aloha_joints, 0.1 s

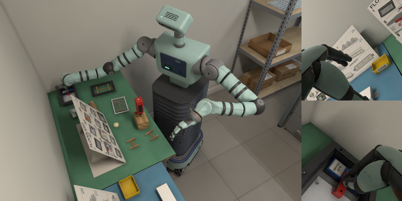R joints 46 42 24 41 12 -104 122, 487 -677 47, 13 -8 -99, -48 -88 1, 0, tips 11 37 104, 15 42 105, 6 38 53. L joints 13 74 -7 137 51 -60 65, 463 267 210, 44 -13 -89, -86 23 -45, 81, tips 13 10 103, 18 -89 104, 3 -89 105. Torso joints 246. Base. Camera 1069 595 1165, -54 -44 -71, -60 80 -4
[0.230, 1.288, -0.127, 2.391, 0.882, -1.040, 1.132, 1.00, 0.013, 0.010, 0.103, 0.018, -0.089, 0.104, 0.003, -0.089, 0.105, 0.805, 0.728, 0.412, 0.716, 0.215, -1.808, 2.137, 0.00, 0.011, 0.037, 0.104, 0.015, 0.042, 0.105, 0.006, 0.038, 0.053, 0.246, 0.000, 0.000, 0.000]

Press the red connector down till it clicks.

[0.227, 1.290, -0.123, 2.395, 0.882, -1.040, 1.134, 1.00, 0.013, 0.010, 0.103, 0.018, -0.089, 0.104, 0.003, -0.089, 0.105, 0.798, 0.727, 0.417, 0.717, 0.225, -1.808, 2.121, 0.00, 0.016, 0.061, 0.091, 0.020, 0.016, 0.090, 0.006, 0.038, 0.053, 0.246, 0.000, 0.000, 0.000]
